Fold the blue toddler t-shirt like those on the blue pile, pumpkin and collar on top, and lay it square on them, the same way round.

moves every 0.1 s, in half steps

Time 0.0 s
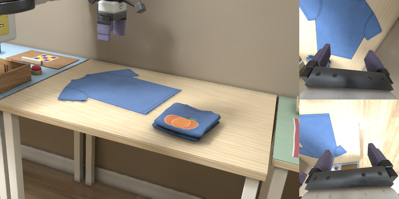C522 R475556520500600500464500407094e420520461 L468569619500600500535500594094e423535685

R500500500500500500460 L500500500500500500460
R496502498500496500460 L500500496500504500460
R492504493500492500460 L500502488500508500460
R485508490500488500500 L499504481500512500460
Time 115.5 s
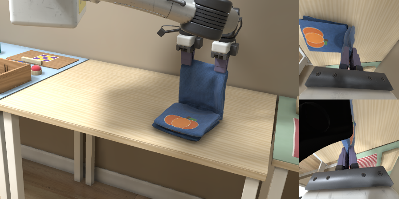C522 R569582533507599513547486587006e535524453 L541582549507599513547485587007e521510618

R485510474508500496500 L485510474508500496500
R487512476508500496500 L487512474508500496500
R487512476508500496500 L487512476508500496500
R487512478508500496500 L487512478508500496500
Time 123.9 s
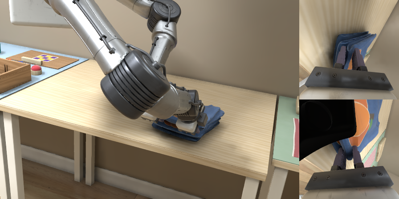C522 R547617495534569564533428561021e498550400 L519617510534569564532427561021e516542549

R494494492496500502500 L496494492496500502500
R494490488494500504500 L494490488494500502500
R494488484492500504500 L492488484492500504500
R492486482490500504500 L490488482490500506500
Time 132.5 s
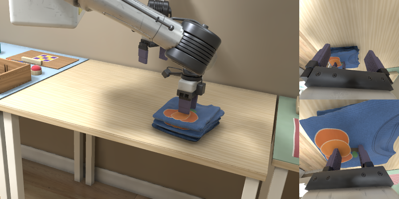C522 R542612516500600500547500588048e528541440 L511584559499600500574501567094e507518639

R502456496502500500540
R502454488500500502540
R503452476500500502540
R509448462500500500500
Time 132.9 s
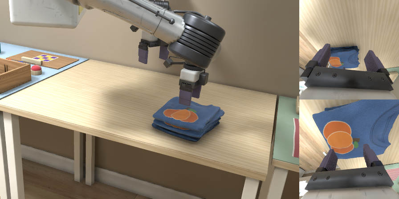C522 R542602513499600501547500588076e529535436 L511584560499600500574501567094e507518639

R511450448
R512452438
R512460434
R512464434
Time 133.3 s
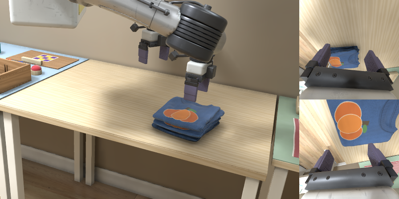C522 R545592500500600501547500588094e527529424 L511584559499600500574501567094e507518639

R512470436
R512474436e479470451
R510480436
R510482438
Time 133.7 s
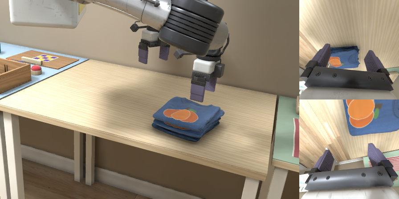C522 R548587486500600500547500588094e522523413 L511584559499600500574501567094e507518639

R509486442
R509488444
R507492448
R507494454
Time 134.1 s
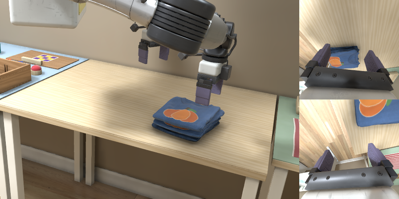C522 R549585475500600500547500588094e516520404 L511584559499600500574501567094e507518639

R505498464
R505498472
R504500482
hold
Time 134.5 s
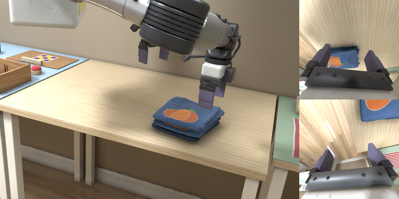C522 R550584470500600500547500588094e513519400 L511584559499600500574501567094e507518639

R500500500
hold
hold
hold
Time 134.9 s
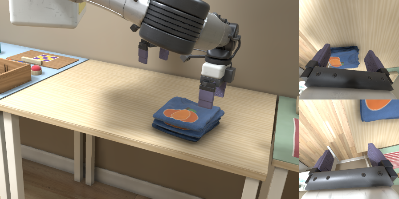C522 R550584470500600500547500588094e513519400 L511584559499600500574501567094e507518639

hold
hold
hold
hold
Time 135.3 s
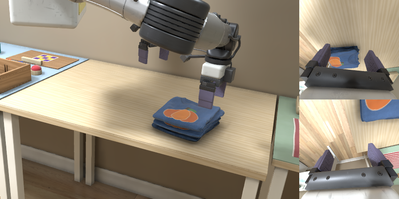C522 R550584470500600500547500588094e513519400 L511584559499600500574501567094e507518639

done
